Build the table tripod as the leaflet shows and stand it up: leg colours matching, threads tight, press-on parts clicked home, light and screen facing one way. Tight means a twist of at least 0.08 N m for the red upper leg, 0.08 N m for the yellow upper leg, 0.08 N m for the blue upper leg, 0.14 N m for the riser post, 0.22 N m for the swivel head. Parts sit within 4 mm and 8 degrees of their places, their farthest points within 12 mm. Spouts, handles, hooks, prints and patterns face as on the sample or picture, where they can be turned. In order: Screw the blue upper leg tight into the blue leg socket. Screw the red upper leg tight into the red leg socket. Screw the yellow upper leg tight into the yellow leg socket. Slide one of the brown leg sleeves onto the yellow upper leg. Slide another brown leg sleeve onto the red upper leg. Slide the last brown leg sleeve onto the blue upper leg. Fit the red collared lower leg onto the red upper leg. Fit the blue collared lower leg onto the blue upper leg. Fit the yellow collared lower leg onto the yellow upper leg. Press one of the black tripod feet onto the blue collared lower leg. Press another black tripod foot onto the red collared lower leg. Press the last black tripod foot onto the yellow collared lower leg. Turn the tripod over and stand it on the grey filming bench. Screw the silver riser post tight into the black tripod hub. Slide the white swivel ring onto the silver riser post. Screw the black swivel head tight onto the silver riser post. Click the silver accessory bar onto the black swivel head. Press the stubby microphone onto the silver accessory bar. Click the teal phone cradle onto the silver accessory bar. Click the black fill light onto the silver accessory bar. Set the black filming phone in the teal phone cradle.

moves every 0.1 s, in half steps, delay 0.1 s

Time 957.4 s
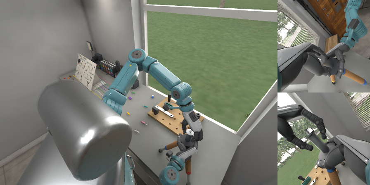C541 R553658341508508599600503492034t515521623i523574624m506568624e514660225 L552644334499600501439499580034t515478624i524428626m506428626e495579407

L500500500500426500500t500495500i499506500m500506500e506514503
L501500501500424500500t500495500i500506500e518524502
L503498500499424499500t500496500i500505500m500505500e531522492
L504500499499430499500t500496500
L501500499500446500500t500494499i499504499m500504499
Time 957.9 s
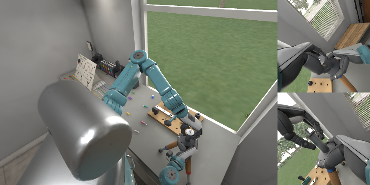C541 R553658341508508599600503491034t515521623i523574624m506568624e514660225 L552644334499600500403499524021t515472624i524436626m506435626e497581406

L501500499500470500500t501485496i499508498m500508497
Lt502480493i499510496m500510495
Lt502484495i499508498m500507497
Lt502486496i499507498
L500498500500506500500t502489497i499506498m499505498
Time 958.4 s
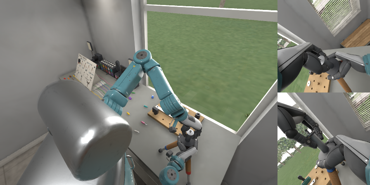C541 R553658341508508599600503491034t515521623i523574624m506568624e514660225 L552644333499600499400499505016t515469624i524438625m507438625e502579402

L500498500500526500500t502490498i499505499m499505499
L500500500500548500500t502493498i499504499m500504499
L500500500501568501500t501494498i499503499m500503499
L499500499501580501500t500495499m500502499
L499500499500586500500t499497499i500503499m500501499
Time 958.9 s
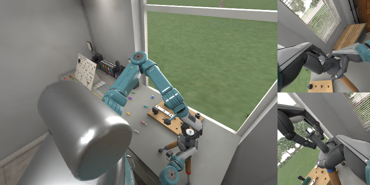C541 R553658341508508599600503491034t515521623i523574624m506568624e514660225 L552644333498600501410498543017t517470624i524438625m506438625e497583407

L499500501500586500500t499495499
L499500501500584500500m500503499
L501500501500588500500t498492498i499504499m500504499
L500502500500592500500
L499502501500598500500t497493498
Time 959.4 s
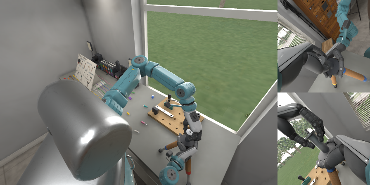C541 R553658341508508599600503491034t515521623i523574624m506568624e514660225 L552644334499600502468498595017t518470624i524438625m506438625e498589408

L499500501500602500500t496494498e563510458
L499500501500604500500
L501502501499604499500t495495499i500503499m500503499e567502440
L501502501500606500500
L503502500500606500500t496495499
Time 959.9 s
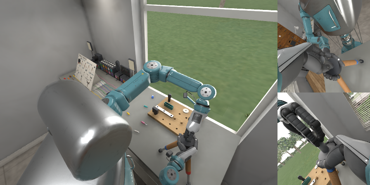C541 R553658341508508599600503491034t515521623i523574624m506568624e514660225 L552644334501600501558499582017t516470624i524438625m506437625e513592397

L503502500500604500500e553496429
L501502501500600500500t499497499i500502499m500502499
L501500501501582501500t500499500i500501500m500501500
L501500501501560501500t501501500i499500500m500499500
L503500500501532499500t500501500i500499500m500498500
